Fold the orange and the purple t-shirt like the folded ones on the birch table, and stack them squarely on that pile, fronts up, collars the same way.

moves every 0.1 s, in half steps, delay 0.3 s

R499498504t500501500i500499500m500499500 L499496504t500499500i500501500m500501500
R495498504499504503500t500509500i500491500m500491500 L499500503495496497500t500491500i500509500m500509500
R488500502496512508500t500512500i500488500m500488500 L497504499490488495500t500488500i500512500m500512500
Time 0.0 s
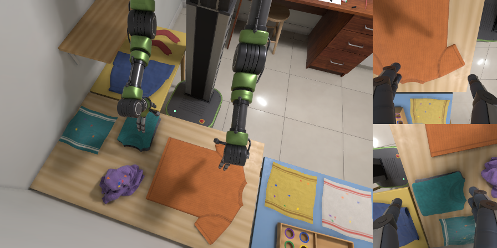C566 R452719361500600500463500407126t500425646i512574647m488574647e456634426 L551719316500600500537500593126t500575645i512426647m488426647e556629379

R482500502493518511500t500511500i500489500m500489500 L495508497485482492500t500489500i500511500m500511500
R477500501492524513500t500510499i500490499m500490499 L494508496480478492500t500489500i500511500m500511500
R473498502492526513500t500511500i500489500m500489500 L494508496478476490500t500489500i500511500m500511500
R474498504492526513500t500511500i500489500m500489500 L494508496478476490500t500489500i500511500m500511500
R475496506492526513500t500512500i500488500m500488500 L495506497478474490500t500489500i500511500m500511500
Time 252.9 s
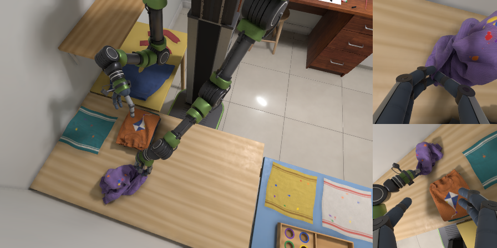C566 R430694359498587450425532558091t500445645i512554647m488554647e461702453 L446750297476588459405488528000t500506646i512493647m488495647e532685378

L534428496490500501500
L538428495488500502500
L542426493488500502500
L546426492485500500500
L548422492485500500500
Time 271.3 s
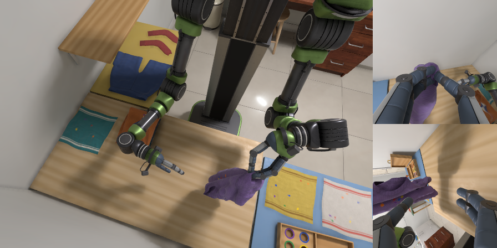C566 R490711293573561469447579532085t500448646i512551647m488550647e485694390 L553642281435545439426482565000t500506646i512493647m488495647e607693351

R515508501541506481500 L513496501498512502500
R513508501541506481500 L513496501500512500500
R513506501541506481500 L513498501500512500500
R513504501541506481500 L513496503500514500500
R514502499539506481500 L511498504498514502500
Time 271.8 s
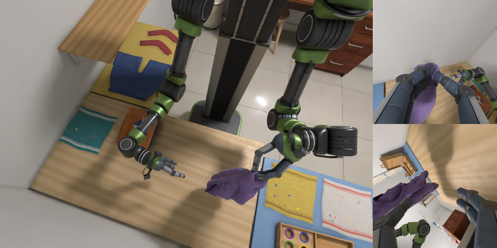C566 R492714294580558484460571558085t500448646i512551647m488550647e485692387 L555642281428543446434481572000t500506646i512493647m488495647e610691348

R514500499537506482500 L513496501498512502500
R512500497537506482500 L513498501500512502500
R512498497537506482500 L511496502500512500500
R511498495537506482500 L509498502500512500500
R511496494535506482500 L509498502500510500500
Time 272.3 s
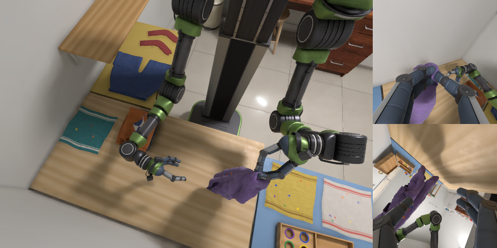C566 R495715294588548497472556578085t500448646i512551647m488550647e484691385 L557641281423543453441481578000t500506646i512493647m488495647e611690346

R511496494533506484500 L511498502500510502500
R511494494533506484500 L511496502498510502500
R511494494533506484500 L511498502498510502500
R508494492531508483500 L509496502498510500500
R508494492529508483500 L507498503500508500500
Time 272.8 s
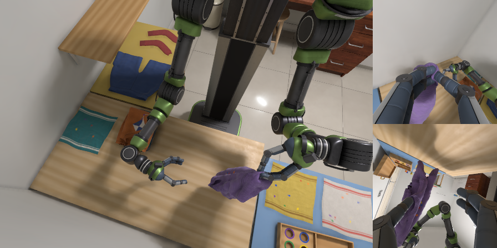C566 R498714293593536504482536592085t500448646i512551647m488550647e483690382 L559641281419542459448480583000t500506646i512493647m488495647e613689343

R508496490528506486500 L507498503500508500500
R508494490528506486500 L507498503500508500500
R507496492526506486500
R505496495 L504496501500504500500
hold
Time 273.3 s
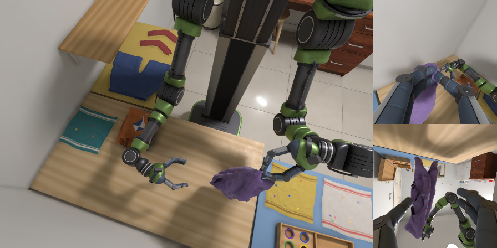C566 R500713290597523506490515598085t500448646i512551647m488550647e483689380 L561641281416542465454480586000t500506646i512493647m488495647e614687341

R500498502502500500500
R500498502
hold
hold
hold
hold
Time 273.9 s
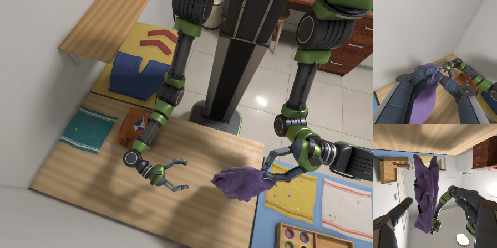C566 R500713289598516506493504600085t500448646i512551647m488550647e483688379 L562641281415542467456480588000t500506646i512493647m488495647e614687340

R499498504 L499500504
hold
hold
hold
R500498502
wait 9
R506502501t500503500i500497500m500496500
R514504499500500498500t500511500i500489500m500488500
R522508497502500498500t500511500
R524510497502500498500t500511500i500489500m500489500
R528512496502500498500t500505500i500495500m500495500
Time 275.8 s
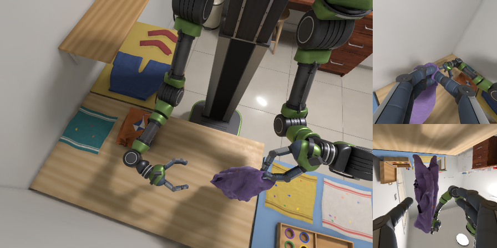C566 R500713289598516506493504600085t500448646i512550647m488550647e483688379 L562641281415542467456480588000t500506646i512493647m488495647e614687340

R530512496502500498500t500505500i500495500m500497500
R534514497501500496500t500506499i500496499m500496499
R534514497t500502500i500498500m500499500
R536514498501500496500
R538512498
